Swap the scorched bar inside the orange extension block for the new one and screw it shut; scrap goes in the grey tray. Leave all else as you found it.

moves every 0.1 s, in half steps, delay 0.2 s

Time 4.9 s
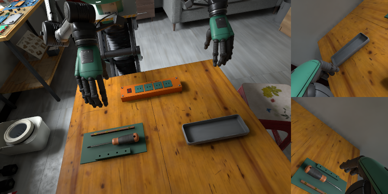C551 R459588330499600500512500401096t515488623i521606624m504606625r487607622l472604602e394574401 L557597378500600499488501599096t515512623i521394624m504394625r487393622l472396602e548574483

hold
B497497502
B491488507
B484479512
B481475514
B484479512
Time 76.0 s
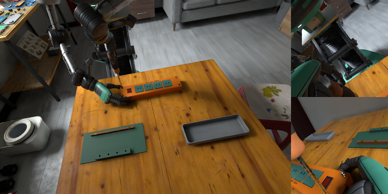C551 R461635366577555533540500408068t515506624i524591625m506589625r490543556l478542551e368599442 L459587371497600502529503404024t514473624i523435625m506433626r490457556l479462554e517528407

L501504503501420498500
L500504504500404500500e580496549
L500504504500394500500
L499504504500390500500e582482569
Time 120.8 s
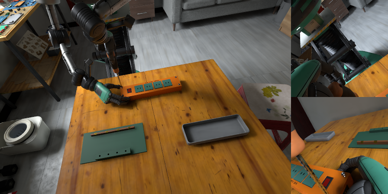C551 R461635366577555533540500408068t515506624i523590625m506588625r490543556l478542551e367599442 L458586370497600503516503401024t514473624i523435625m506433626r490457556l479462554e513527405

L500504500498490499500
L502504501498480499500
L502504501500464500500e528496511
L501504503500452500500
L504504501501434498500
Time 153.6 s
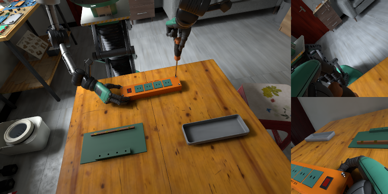C551 R461635366577555533540500408068t515506624i523590625m506588625r490543556l478542551e367599442 L525586383496600505515506401024t514473624i523435625m506433626r490457556l479462554e547519432

L500504500
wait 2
L499504502500490500500
L499504502500480500500
L501504503500464500500
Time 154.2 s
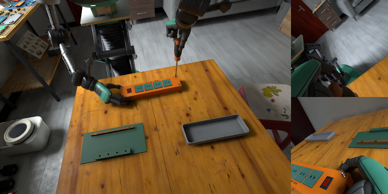C551 R461635366577555533540500408068t515506624i523590625m506588625r490543556l478542551e367599441 L525587383496600504519505402024t514473624i523435625m506433626r490457556l479462554e547519432

L503504503500450500500
L503504503500434500500
L502504505500420500500e528506548
L500504506500406500500
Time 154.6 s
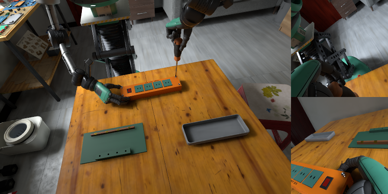C551 R461635366577555533540500408068t515506624i523590625m506588625r490543556l478542551e367599441 L525587384495600502553505416024t514473624i523435625m506433626r490457556l479462554e550521437

L500504506500394500500
L499504508500388500500
L497504507500388500500e533516612
L496504505500388500500
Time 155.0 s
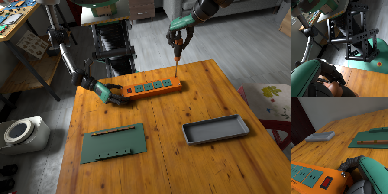C551 R461635366577555533540500408068t515506624i523590625m506588625r490543556l478542551e367599441 L525587385495600498596504473024t514473624i523435625m506433626r490457556l479462554e557523453

L496506505500388500500
L496506505500388500500
L495504502500390500500
L493504502498396499500e490530584
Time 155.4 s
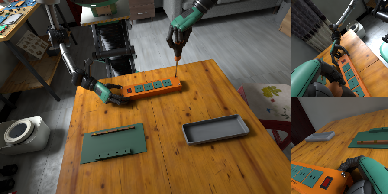C551 R461635366577555533540500408068t515506624i523590625m506588625r490543556l478542551e367599441 L524587385498600496588504548024t514473624i523435625m506433626r490457556l479462554e561528475

L494506500498404499500
L494506500500410500500
L496506500500412500500
L496506499500410500500
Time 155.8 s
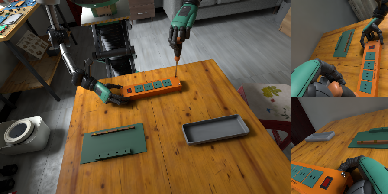C551 R461635366577555533540500408068t515506624i523590625m506588625r490543556l478542551e367599441 L523586385501600495540504592024t514473624i523435625m506433626r490457556l479462554e559532488

L497506497501406498500
L498506495501404498500
L498506495499398497500
L500506496499392497500e506470382
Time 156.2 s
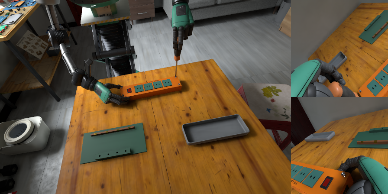C551 R461635366577555533540500408068t515506624i523590625m506588625r490543556l478542551e367599441 L523586384504600497476504597024t514473624i523435625m506433626r490457556l479462554e560531484

L500506494501388498500
L505504493501388496500
Rt502530497i500484500 L502506494503388497500e467466360
L501504496503388497500
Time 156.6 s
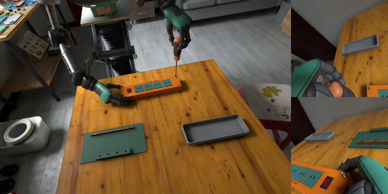C551 R461635366577555533540500408068t515506624i523590625m506588625r490543556l478542551e367599442 L523586383505600499421504561024t514473624i523435625m506433626r490457556l479462554e559524460

L503504497501396496500
L503504497501410496500e465498426
L503504499503428499500e471488448
L502504501503446499500e476480463
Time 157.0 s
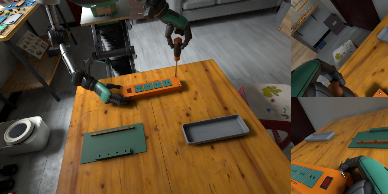C551 R461635366577555533540500408068t515506625i524590625m507588625r490543556l478542551e367599441 L523586382504600503401505488024t514473624i523435625m506433626r490457556l479462554e552522440

L502498501500468500500e486480481
L502490501500490500500
L500488500500508500500e500484504
L499490502500522500500e503486510
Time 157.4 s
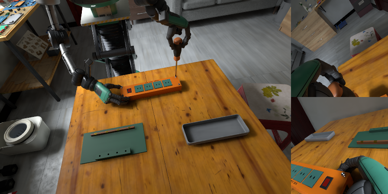C551 R461635366577555533540500408068t515506625i524590625m507588625r490543556l478542551e367599441 L523586382504600504405505470024t514473624i523435625m506433626r490457556l479462554e549518435

L497496501500542500500e511488522
L497498503500564500500
L496500505499588502500
L496498505499604502500
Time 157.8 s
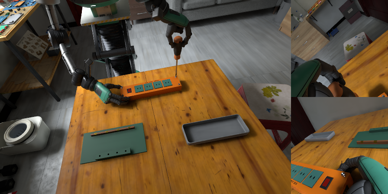C551 R461635366577555533540500408068t515506625i524590625m507588625r490543556l478542551e367599441 L523585382505600503400505505024t514473624i523435625m506433626r490457556l479462554e551516440

L497498507499614502500
L497500507499618502500
L497500507499618502500
L500498506497616501500
